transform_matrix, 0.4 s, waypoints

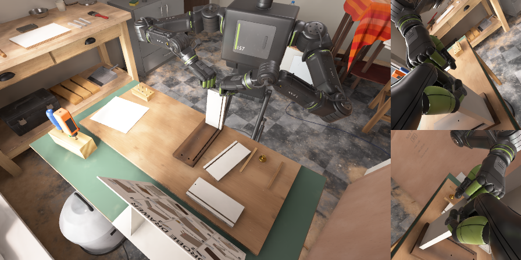R 330 -104 1028, 8 17 -98, 15 97 18, 0, tips 35 65 102, 21 42 63, 5 40 64, -10 37 59, -22 37 55. L 342 -20 1028, 1 -19 -98, 15 97 -18, 0, tips 35 -65 102, 20 -42 64, 5 -40 64, -10 -38 59, -22 -38 55. Base. Camera 1025 149 1594, -61 -27 -74, -42 91 1
right matrix: -0.985 0.151 0.078 0.330 0.162 0.972 0.170 -0.104 -0.050 0.180 -0.982 1.028; gripper: 0.000; thumb: 0.035 0.065 0.102; index: 0.021 0.042 0.063; middle: 0.005 0.040 0.064; ring: -0.010 0.037 0.059; little: -0.022 0.037 0.055
left matrix: -0.989 0.150 0.013 0.342 0.145 0.971 -0.188 -0.020 -0.041 -0.184 -0.982 1.028; gripper: 0.000; thumb: 0.035 -0.065 0.102; index: 0.020 -0.042 0.064; middle: 0.005 -0.040 0.064; ring: -0.010 -0.038 0.059; little: -0.022 -0.038 0.055
base: 0.000 0.000 0.000

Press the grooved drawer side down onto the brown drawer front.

right matrix: -0.988 0.150 0.038 0.327 0.154 0.980 0.130 -0.105 -0.018 0.134 -0.991 1.001; thumb: 0.035 0.066 0.101; index: 0.021 0.042 0.064; middle: 0.005 0.041 0.067
left matrix: -0.988 0.152 -0.011 0.341 0.152 0.978 -0.143 -0.018 -0.011 -0.143 -0.990 1.004; index: 0.021 -0.042 0.064; middle: 0.005 -0.041 0.066; little: -0.021 -0.037 0.055
